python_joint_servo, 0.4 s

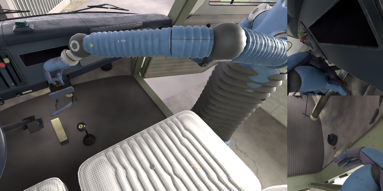R joints 23 7 -23 117 1 -101 24, 664 -82 -6, 0 0 -100, 100 0 0, 116, tips 15 -27 139, 23 111 142, 6 111 142, -11 111 137. L joints -64 140 36 52 100 -34 40, 1002 651 224, 16 7 -99, -90 -40 -17, 3, tips 17 -29 144, 15 -60 142, 7 -35 75, -9 -33 63. Torso joints 425. Camera 552 1073 752, 10 -66 -74, -96 -25 9
right.servo_j([0.410, 0.120, -0.405, 2.036, 0.010, -1.761, 0.423])
right.gripper.move(0.116)
right.move_thumb(0.015, -0.027, 0.139)
right.move_index(0.023, 0.111, 0.142)
right.move_middle(0.006, 0.111, 0.142)
right.move_ring(-0.011, 0.111, 0.137)
left.servo_j([-1.113, 2.449, 0.626, 0.916, 1.745, -0.596, 0.701])
left.gripper.move(0.003)
left.move_thumb(0.017, -0.029, 0.144)
left.move_index(0.015, -0.060, 0.142)
left.move_middle(0.007, -0.035, 0.075)
left.move_ring(-0.009, -0.033, 0.063)
torso.move(0.425)

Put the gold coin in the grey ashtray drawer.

right.servo_j([0.410, 0.119, -0.405, 2.034, 0.010, -1.760, 0.423])
left.servo_j([-1.129, 2.449, 0.617, 0.920, 1.731, -0.574, 0.725])
left.gripper.move(0.000)
left.move_thumb(0.016, -0.031, 0.144)
left.move_index(0.015, -0.058, 0.142)
left.move_middle(0.007, -0.035, 0.073)
